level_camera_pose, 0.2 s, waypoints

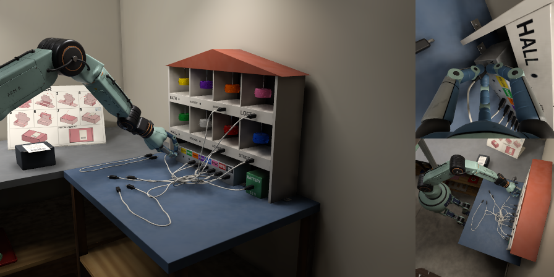R -132 408 1412, 58 64 50, 81 -39 -45, 8, tips 0 -9 146, 10 6 145, -14 8 146. Base. Camera 454, 0 24 97, 100 -1 0
R467602603558564550581461455008t500500500i500500500m500500500 B500500500

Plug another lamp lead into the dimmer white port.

R468603604558564550581461455012t500512494i521510507m514487491
